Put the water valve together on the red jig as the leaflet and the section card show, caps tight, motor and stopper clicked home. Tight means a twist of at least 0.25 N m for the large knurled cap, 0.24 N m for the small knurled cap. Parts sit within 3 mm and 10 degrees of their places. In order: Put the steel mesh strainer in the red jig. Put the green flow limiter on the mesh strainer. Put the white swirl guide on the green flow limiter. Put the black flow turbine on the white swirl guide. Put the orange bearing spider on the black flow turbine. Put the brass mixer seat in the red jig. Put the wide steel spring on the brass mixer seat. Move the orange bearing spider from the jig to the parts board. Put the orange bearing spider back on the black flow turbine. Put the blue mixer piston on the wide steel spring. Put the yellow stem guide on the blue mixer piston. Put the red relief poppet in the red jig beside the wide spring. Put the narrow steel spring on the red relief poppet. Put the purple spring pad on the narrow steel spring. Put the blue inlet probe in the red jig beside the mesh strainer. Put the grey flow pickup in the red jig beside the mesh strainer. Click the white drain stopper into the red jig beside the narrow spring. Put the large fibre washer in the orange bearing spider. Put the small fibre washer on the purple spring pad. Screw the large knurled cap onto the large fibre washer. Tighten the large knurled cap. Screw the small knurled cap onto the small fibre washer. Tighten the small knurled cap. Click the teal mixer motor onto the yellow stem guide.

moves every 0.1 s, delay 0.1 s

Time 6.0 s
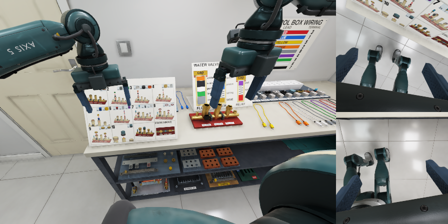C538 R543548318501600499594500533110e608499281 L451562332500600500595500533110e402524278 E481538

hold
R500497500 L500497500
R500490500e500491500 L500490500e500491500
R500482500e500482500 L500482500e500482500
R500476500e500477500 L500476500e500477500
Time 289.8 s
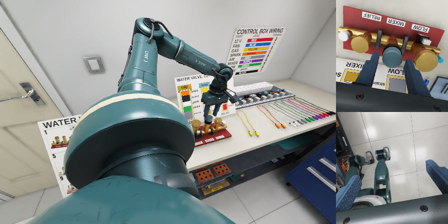C538 R589548186499600499533500406110e552498120 L553598366500600500404500471043e484514357 E571538

L500466500e492492496
L500470500e495494497
L500476500
L500484500
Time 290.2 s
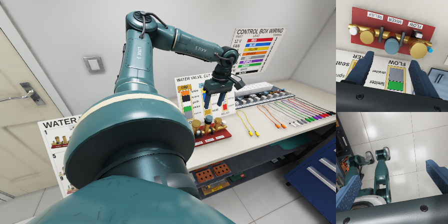C538 R589548186499600499533500406110e552498120 L552583366500600500404500470065e480511355 E571538

hold
hold
hold
hold
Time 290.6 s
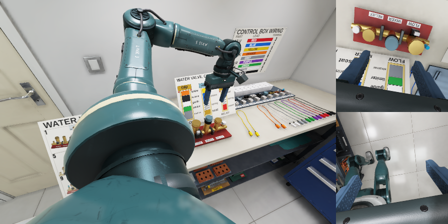C538 R589548186499600499533500406110e552498120 L552579366500600500404500470073e479509354 E571538

hold
hold
hold
hold
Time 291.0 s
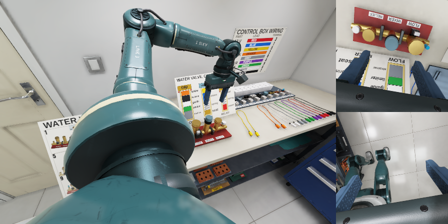C538 R589548186499600499533500406110e552498120 L552579366500600500404500470073e479509354 E571538

hold
hold
hold
hold
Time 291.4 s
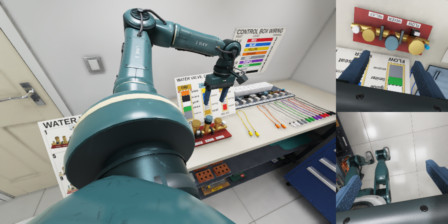C538 R589548186499600499533500406110e552498120 L552579366500600500404500470073e479509354 E571538

done
